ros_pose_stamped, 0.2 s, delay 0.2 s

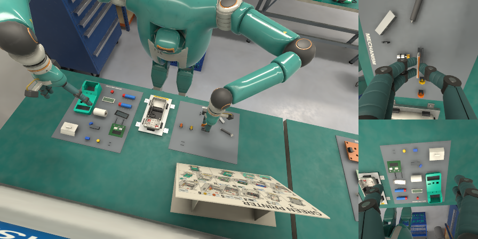R 553 -257 234, 0 0 -100, -1 -100 0, 126, tips 0 -75 146, 12 74 147, -12 74 147. L 442 261 55, -6 0 -100, 100 0 -6, 0, tips 0 9 145, 12 -9 146, -12 -8 146. Base. Camera 815 156 761, -46 -3 -89, -21 98 8
right_pose: {position: {x: 0.5531, y: -0.2570, z: 0.2343}, orientation: {x: -1.000, y: 0.006, z: 0.000, w: 0.001}}
right_gripper: {position: 0.1261}
right_thumb: {thumb_x: 0.0000, thumb_y: -0.0749, thumb_z: 0.1456}
right_index: {index_x: 0.0115, index_y: 0.0737, index_z: 0.1467}
right_middle: {middle_x: -0.0115, middle_y: 0.0737, middle_z: 0.1467}
left_pose: {position: {x: 0.4419, y: 0.2611, z: 0.0547}, orientation: {x: -0.706, y: -0.707, z: 0.023, w: 0.022}}
left_gripper: {position: 0.0000}
left_thumb: {thumb_x: 0.0000, thumb_y: 0.0085, thumb_z: 0.1454}
left_index: {index_x: 0.0115, index_y: -0.0087, index_z: 0.1463}
left_middle: {middle_x: -0.0115, middle_y: -0.0083, middle_z: 0.1465}
base: {forward: 0.0000, left: 0.0000, turn_left: 0.000}

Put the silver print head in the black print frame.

right_pose: {position: {x: 0.5531, y: -0.2574, z: 0.2340}, orientation: {x: -1.000, y: 0.006, z: 0.000, w: 0.001}}
right_index: {index_x: 0.0115, index_y: 0.0736, index_z: 0.1468}
right_middle: {middle_x: -0.0115, middle_y: 0.0736, middle_z: 0.1468}
left_pose: {position: {x: 0.4297, y: 0.1842, z: 0.0698}, orientation: {x: -0.709, y: -0.704, z: 0.023, w: 0.022}}
left_thumb: {thumb_x: 0.0000, thumb_y: 0.0014, thumb_z: 0.1426}
left_index: {index_x: 0.0115, index_y: -0.0041, index_z: 0.1443}
left_middle: {middle_x: -0.0115, middle_y: -0.0036, middle_z: 0.1444}
base: {forward: -0.0001, left: -0.0001, turn_left: 0.000}
